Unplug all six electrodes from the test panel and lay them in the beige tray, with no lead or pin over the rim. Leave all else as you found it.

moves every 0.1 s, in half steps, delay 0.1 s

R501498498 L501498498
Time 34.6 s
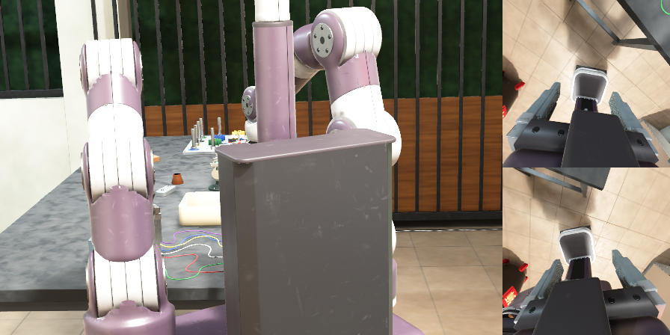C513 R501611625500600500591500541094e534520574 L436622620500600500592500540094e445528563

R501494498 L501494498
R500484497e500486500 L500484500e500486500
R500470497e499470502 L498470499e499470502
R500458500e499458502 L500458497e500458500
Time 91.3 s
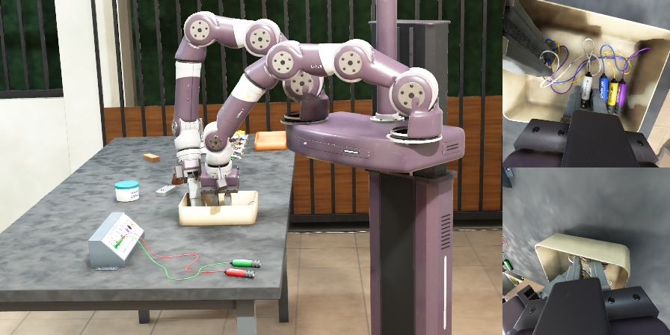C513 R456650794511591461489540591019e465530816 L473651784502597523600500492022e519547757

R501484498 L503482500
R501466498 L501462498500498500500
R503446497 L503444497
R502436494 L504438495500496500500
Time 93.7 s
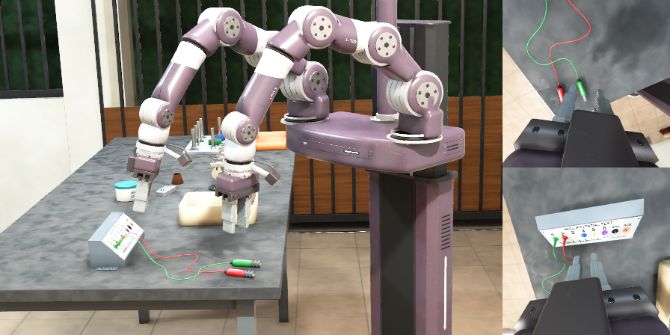C513 R427630724475597496502505600019e479526763 L484634698491599510563498577039e531525711

R478516454506506521500 L511526426494464498500
R483516460505504519500 L510528434494466498500
R487512471504504514500 L507524447496474499500
R491508482502502510500 L505518463496482499500
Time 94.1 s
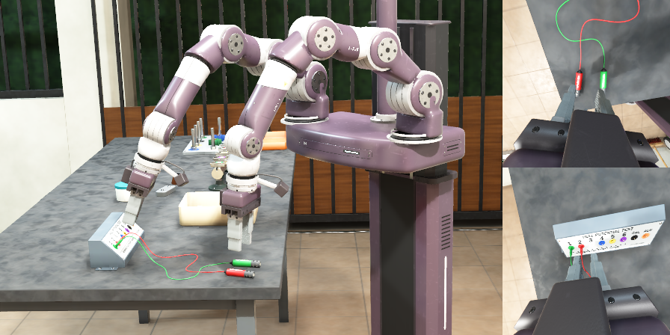C513 R422634715462593502506500600019e481535754 L486639682492600505542499591039e531530703

R496504492 L504510483497490500500
hold
hold
L502498501
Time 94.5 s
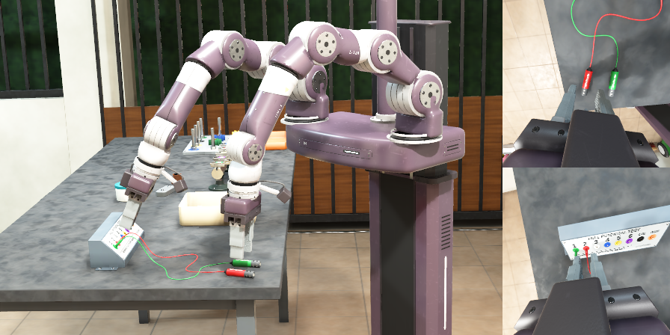C513 R421635713459591503507500600019e481539752 L487641679492600503536500593039e531532700

L500502500
R495512503 L500516500
R489526504500502500500 L502534501498504499500
R486536504 L502542501
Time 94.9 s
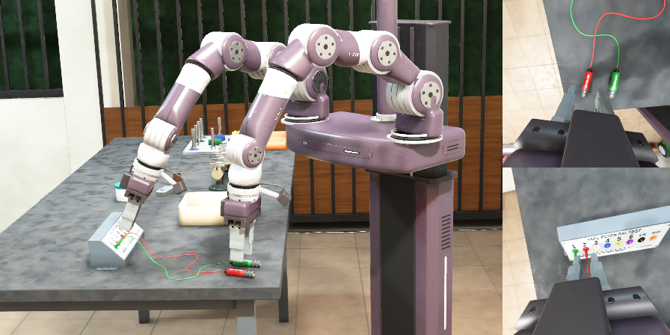C513 R420638713460591503507500600019e480541752 L486645679492600503537500593039e530536699

R487538503 L502542501
R490530502 L502534501
R494520501 L502524501500500500489
R499510502 L502512501
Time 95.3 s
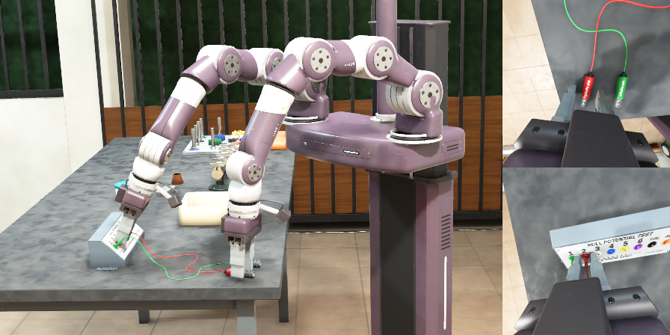C513 R417645713460591503508500600019e478547751 L486653679493600503538500593036e528541699

R500504503
hold
hold
R502500501500500500481 L500498500499500502480
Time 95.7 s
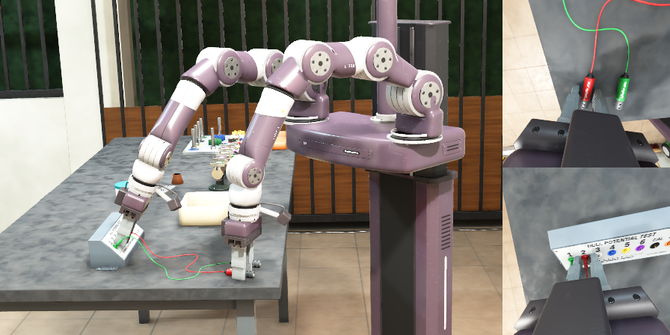C513 R417646713459591503507500600019e477548751 L486654679493600503538500593028e528542698

hold
L502500501
hold
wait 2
R506496502 L502488501
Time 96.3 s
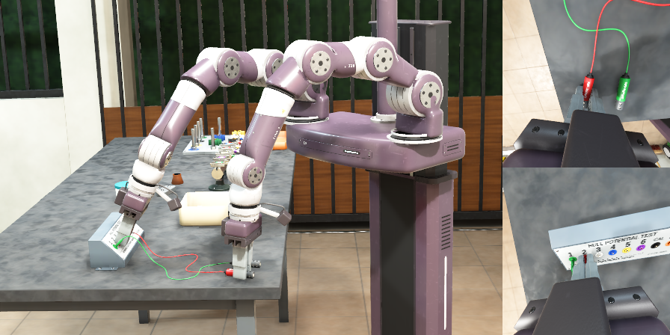C513 R417646713459591503507500600005e478549751 L486654679492600502538501593015e528542698

R512490502 L500476503
R524478502 L501462508502504501500
R535462505 L502448517502508501500
R537444515498498496500 L499428533502516501500
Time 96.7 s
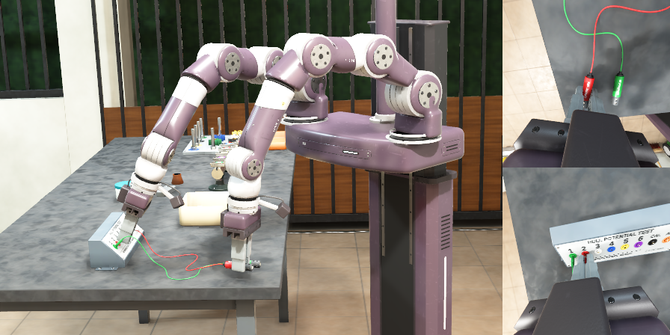C513 R420643713459591503507500600005e479546751 L486648680492600503540500592015e529538699

R533432529495496493500 L496414549503524500500
R529422547492494491500 L493410562503530500500
R527418561490494487500 L493412569503534500500
R528418570490492484500 L495414573503534500500
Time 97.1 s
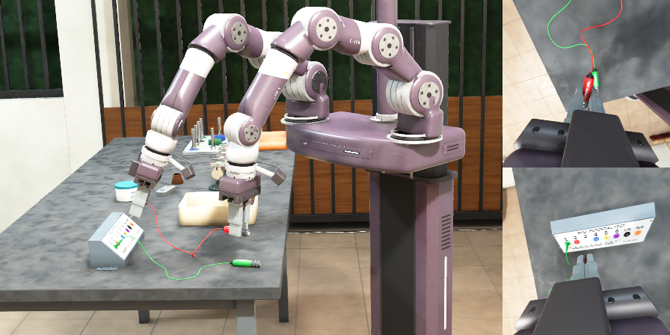C513 R427628720463593497504505600005e483529757 L485631690492599506556500583015e533525706

R530420574488492483500 L494418577504536501500
R531428579488492483500 L493428582504538501500
R534438582488490483500 L492440586504538501500
R535456583487490481500 L492456592504538501500
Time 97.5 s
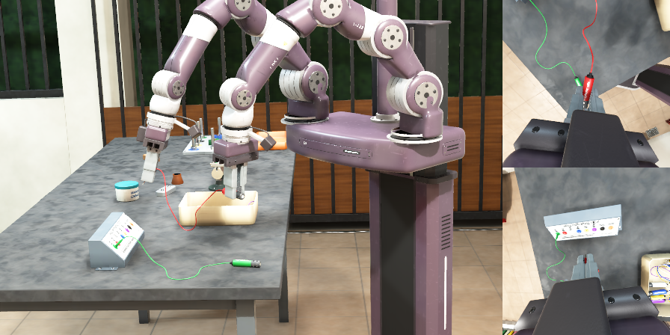C513 R433613736475596486498514599005e487510773 L484614707493599509576499565015e538514717

R538472586487490481500 L493468597504538501500
R542482588488490483500 L492478605504538501500
R543484589487490484500 L490482610504538501500
R543486589487490484500 L490484613506538502500
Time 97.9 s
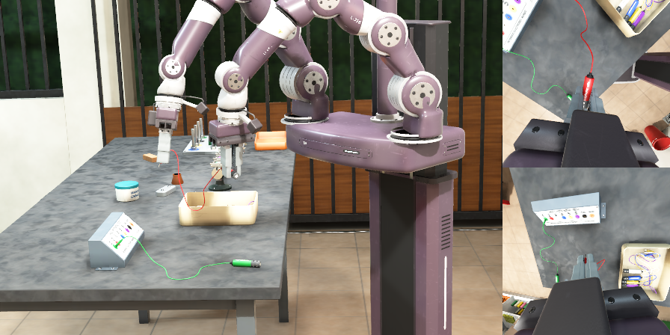C513 R441607755488596476493524597005e491501788 L482608729496599513591499541015e539510727

R544488588488492483500 L493486613506538502500
R544488588488492483500 L493488616504538501500
R543490587489490486500 L491488612504536501500
R539490581490490487500 L492488607506534502500
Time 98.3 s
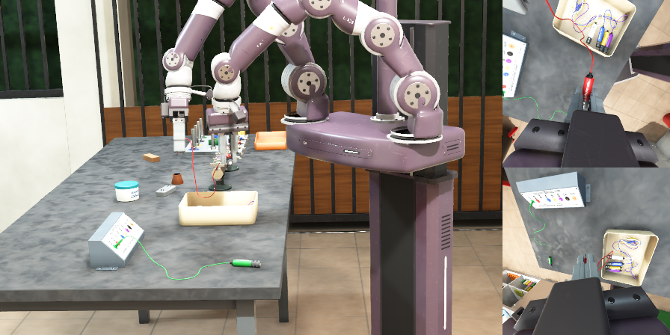C513 R449605774500594465491535593005e494498800 L480606753499599516599499515015e538510738

R537490574491492485500 L493490600506530502500
R530494558493494489500 L495492576503522503500
R521496538495496493500 L498496550502516501500
R512496517 L500498526
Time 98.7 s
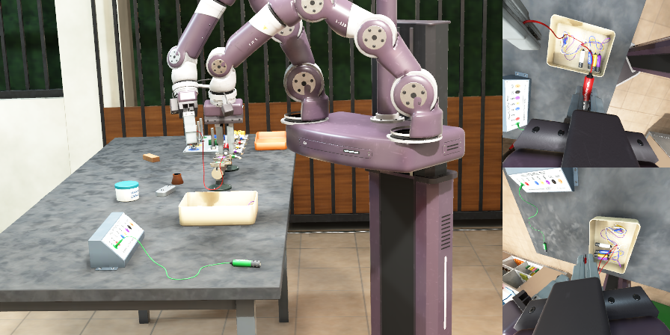C513 R456603788510591459489542590005e494497809 L478604771501598518600500495015e536513747

hold
L502498501502500501500
L503498500
hold
